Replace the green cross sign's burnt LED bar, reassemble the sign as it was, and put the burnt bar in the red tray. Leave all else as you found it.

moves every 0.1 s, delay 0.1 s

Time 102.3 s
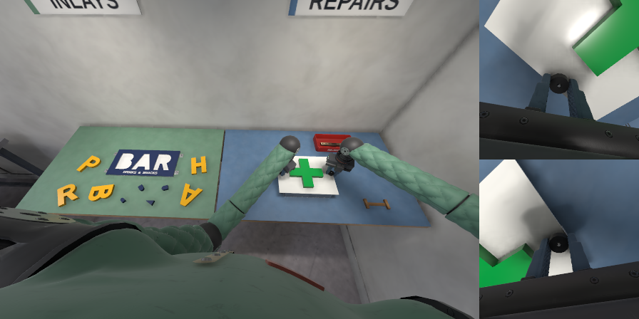C554 R617700372500600500593500463027e670611263 L551700375500600500553500415026e466676286

hold
hold
R498498500501518500500 L500498499500518500500e496497513
R498498500501536500500 L500498499500537500500
R498498500500547500500 L500498499501547500500
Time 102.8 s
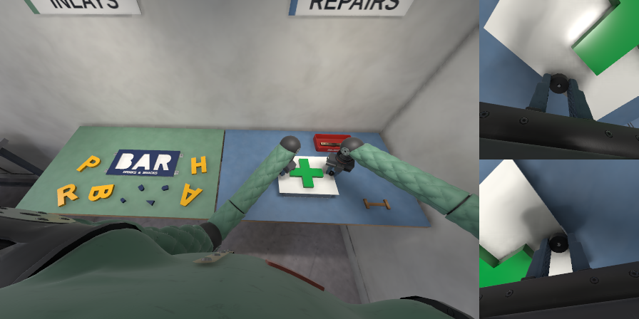C554 R617700372500600500585500447027e669612262 L551700375500600500536500407026e462675290

R498498500500554500500 L500498499500552500500e470490541
R499498500501558500500 L500498499500556500500
R499498500501558500500 L499498499500557500500e471483545
R499498499500558500500 L500498499500557500500
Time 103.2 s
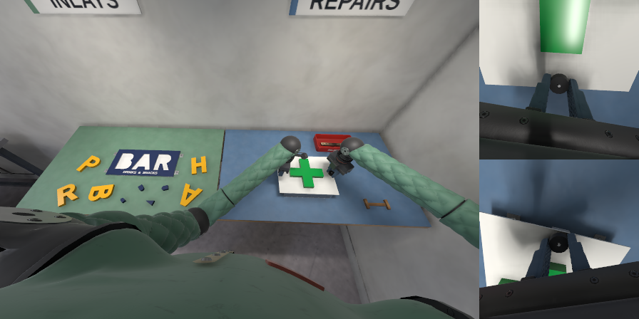C554 R617700372500600500522500403027e667618259 L552700374500600500459500409026e448671306

R499498499500557500500 L499498499500556500500
R499498499500556500500 L499498499500555500500e480478542
R499498498500557500500e488518498 L499498498500556500500
R499498498500557500500 L499498498500557500500
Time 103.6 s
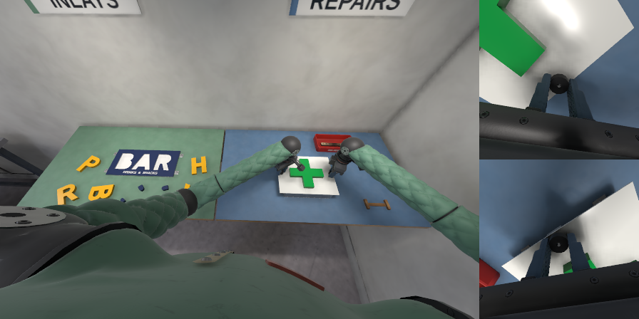C554 R617700372500600500441500420027e663625255 L552700374500600500404500472026e437662323

R499498498500558500500 L499498498500557500500
R499498498500558500500 L499498498500558500500
R498498498500559500500 L499498498500559500500
R498498498500558500500 L499498498500558500500e495470534
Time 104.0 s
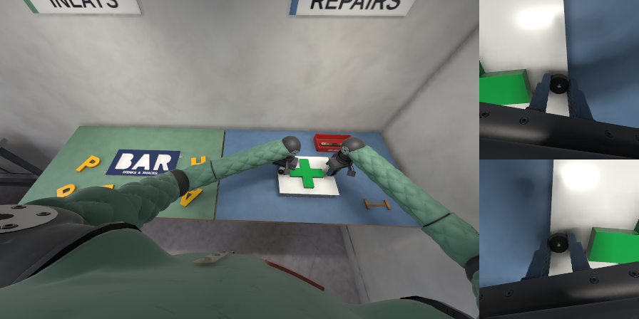C555 R617700372500600500400500495027e657634251 L552700374500600500417500556026e430651337

R498498498500558500500 L499498498500558500500
R498498498500559500500 L499498498500558500500
R497498498500558500500 L499498498500558500500
R497498498500559500500e471527500 L499498498500560500500
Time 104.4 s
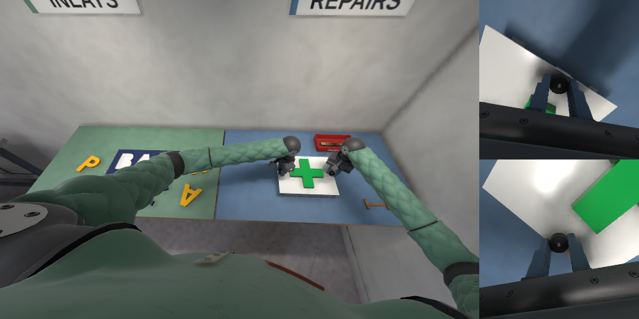C555 R618700371500600500433500574027e648645248 L552700374500600500491500600026e427638350

R497498498500558500500 L499498498500558500500
R497498498500559500500 L499498498500558500500
R497498499500559501500 L499498498500559500500
R497498499501555501500e461526504 L499499499500556500500e508481514
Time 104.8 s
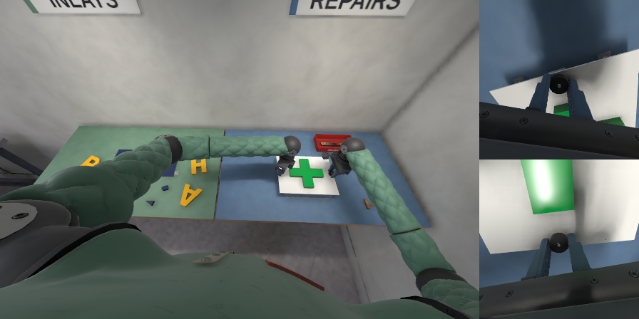C555 R618700371500600500515500599027e634657246 L552700374500600500571500570026e427626359

R497498499501550500500 L499499499500550500500
R497498499500539500500 L499499499501538500500
R497498499500527500510 L499499499501527500511
R497498499501515500500 L499498499500515500500
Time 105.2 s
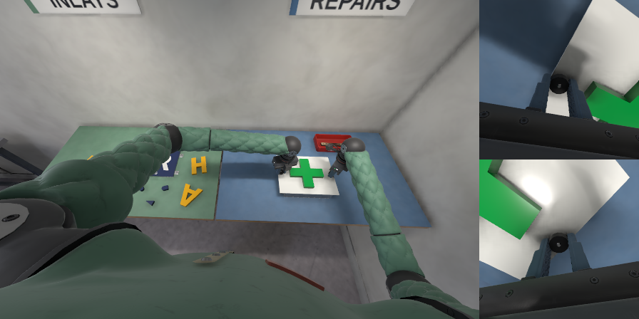C554 R618700371500600500573500568027e621665246 L552700374500600500599500511026e428620364

L499498499500506500500
R498498499500501500500
R499499500
R499499500500487500500e513492507 L500499500500486500500
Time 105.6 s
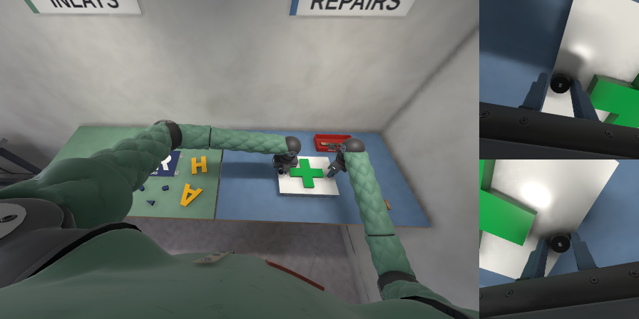C554 R617700372500600500579500562037e620666246 L552700374500600500600500502037e429620364

R499499500500466500500 L500499499500466500500
R500498499500451500500 L499499499500451500500
R500497499500444501500 L499498499500444500500
R499497499500442501500e538470509 L498499499501442500500
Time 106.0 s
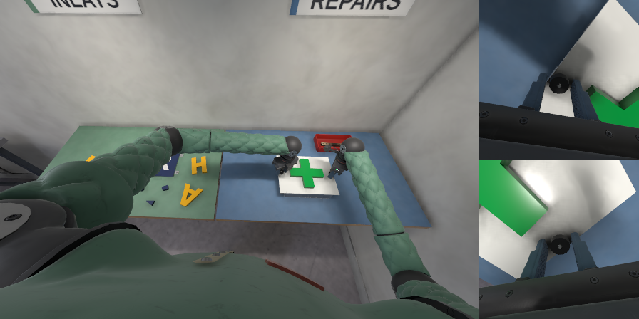C554 R617700372500600500536500593037e634657246 L552700374500600499585501553037e428628358

R499498499500440500500 L498499499501440500500
R499498499500442500500 L499498499500442500500
R499498500500442501500 L500499499500442500500
R499498500500440501500 L499499499500440500500
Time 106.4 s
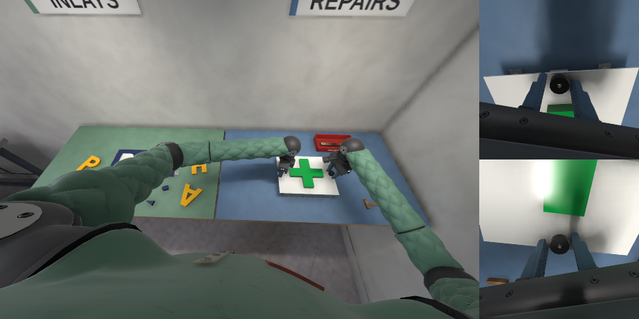C554 R617700372500600500449500586037e649645249 L552700374500600499511501599037e428641348

R499498499500440500500 L499499499501441500500
R499497499500442500500 L499499499501442500500
R499497499500442500500 L499499499500442500500e514525473
R499498499500442500500 L499499499500442500500
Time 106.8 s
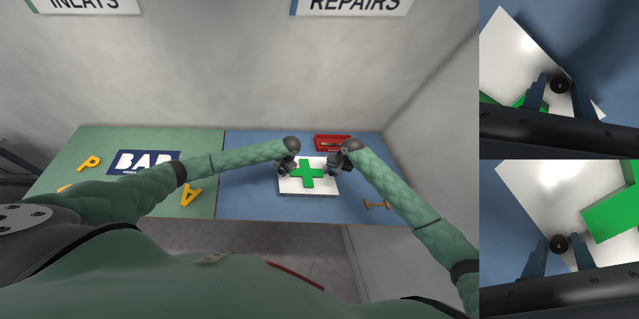C554 R617700372500600500401500514037e658634252 L552700374500600499429500571037e431653335

R499498500500441500500 L500498499501441500500
R499498499500442500500 L499499499501442500500
R499498499500443500500 L499499499500443500500e523521467
R499498500500443500500 L499499499500443500500
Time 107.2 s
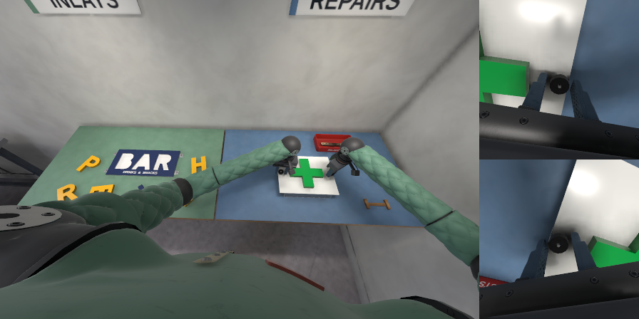C554 R617700372500600500426500432037e664625256 L552700374500600499401500490037e439664320

R498498500499444500500 L499498499501444500500
R499498499499444500500 L499499499501444501500e531517465
R499498499500445500500 L499498500501445500500
R499498500500443500500 L500498499501443500500e536511464
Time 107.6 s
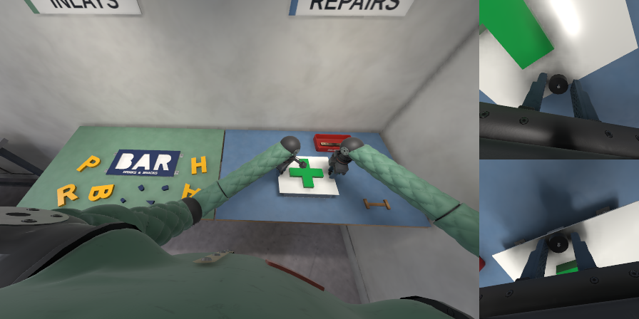C554 R617700372500600499502499400037e667618259 L552700375500600500442500418037e450672303

R499498499500443500500 L500498499501444500500
R499498499500445500500 L499498499501446500500e540505467
R498498499500448500500 L499499499500449500500e533502475
R498498499500456500480 L500498500501456500480e521499490
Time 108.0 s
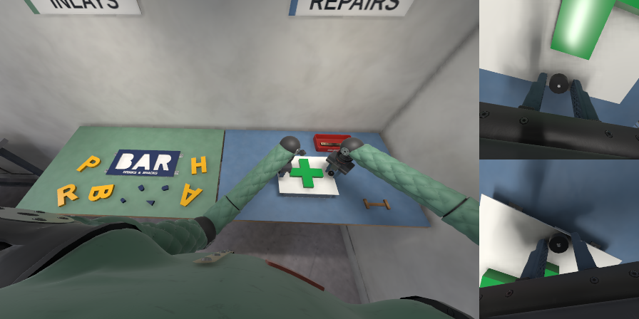C554 R617700372501600500577499436037e670612262 L551700374500600500523500403037e464676287

R498498500500475500500 L499498500501475501500
R499498500
L499499499
hold
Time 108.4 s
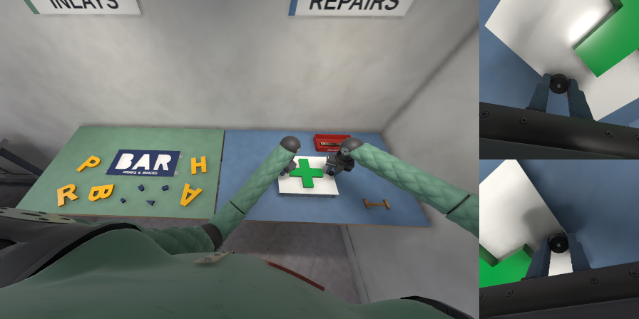C554 R617700372501600500593499463027e670610263 L551700375500600500552500415027e466676285

hold
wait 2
R498499499500517501500 L499499499500517500500e489497518
R498499499500536501500 L499499499500536500500
R498499499500548500500 L499498499500548500500e471492539
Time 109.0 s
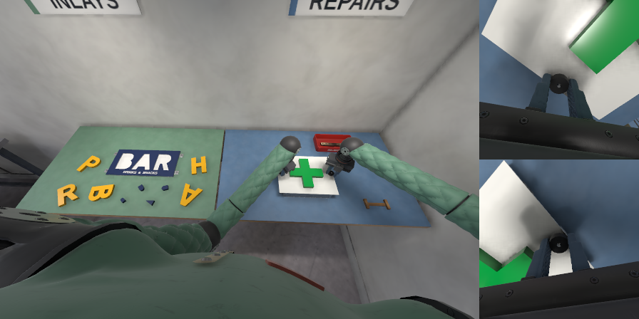C554 R617700372501600500580499440027e670612262 L551700375500600500528500404027e461675291

R498499499500553500500 L499499499500553500500
R498499499500556500500 L499499499500556500500e470486544
R498499499500556500500 L499499499500556500500
R498499499500557500500 L499499499500557500500e475480544
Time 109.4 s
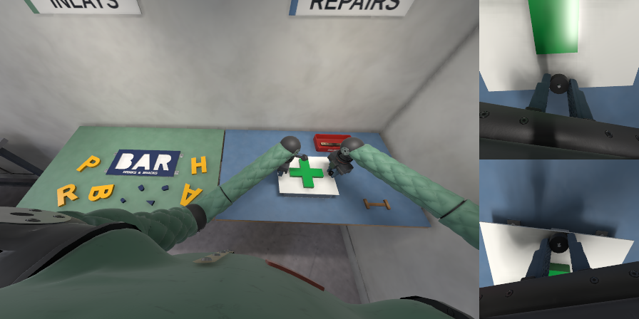C554 R617700372500600499511499401027e667618259 L552700374500600500449500414027e447670307

R498499499500556500500 L499499499500556500500
R498499499500556500500 L499499499500556500500
R498499499500556500500 L499499499501556500500e483475541
R498499498500557500500e488518498 L499499499501557500500
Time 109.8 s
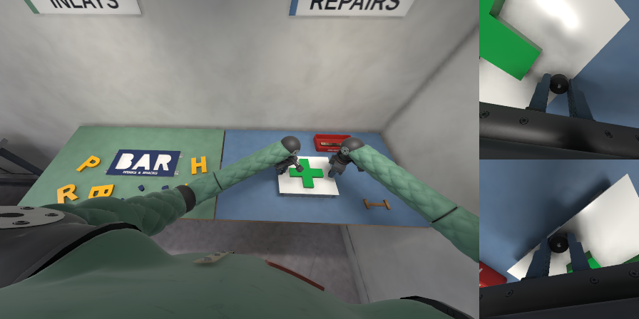C554 R617700372500600499433499426027e663625256 L552700374500600500402500481026e436661324

R498499499500558500500 L499499499500558500500
R498499498500560500500 L499499499500560500500
R498499498500559499500 L499499499500559500500
R498499498500560499500 L499499499500559500500
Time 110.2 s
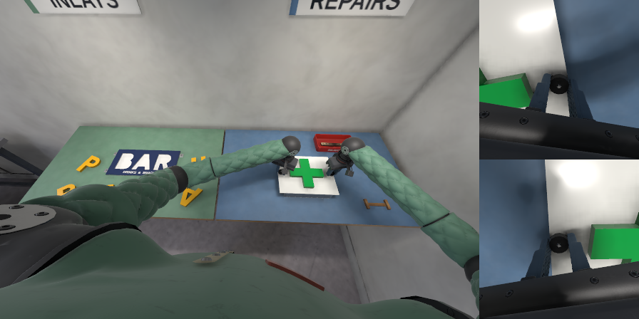C554 R617700372500600500400500505027e658633252 L552700374500600500423501564026e430650339

R498499498500560500500 L499499499500559500500e498469532
R498499499500560500500 L499499499500559500500
R498499499500558500500 L499499499500558500500
R498499499500559500500 L499499499500559500500
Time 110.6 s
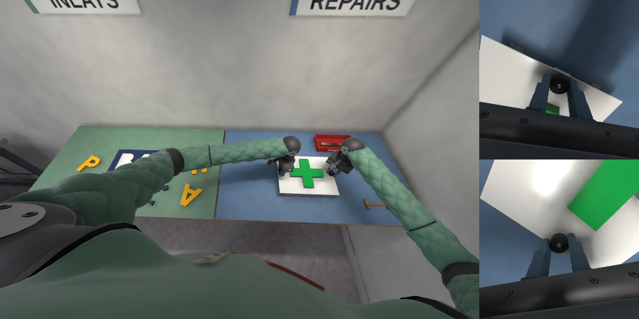C554 R618700372500600500441500581027e649644249 L552700374500600499502501600026e428637351

R498499499500559500500 L499499498500558500500
R498499499500560500500e466528500 L499499498500559500500
R497499499501560500500 L499499498500559500500
R498499499501555500500 L499499498500554500500
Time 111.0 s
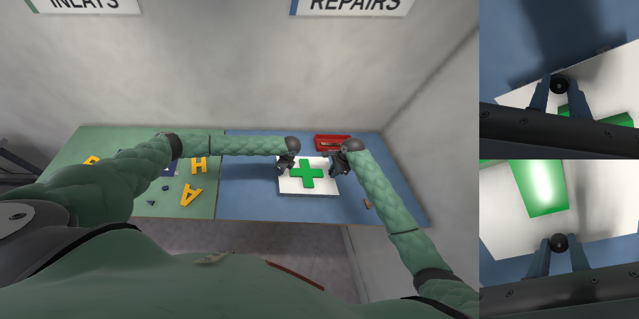C554 R618700372500600500526500597027e635656246 L552700374500600500579500561026e428626360

R498499499501549500500 L499499498500549500500e508477516
R498499499501539500500 L499499498500539500500
R498499499501527500510e479511506 L499499498500526500511
R498499499501516500500 L499499498500515500500
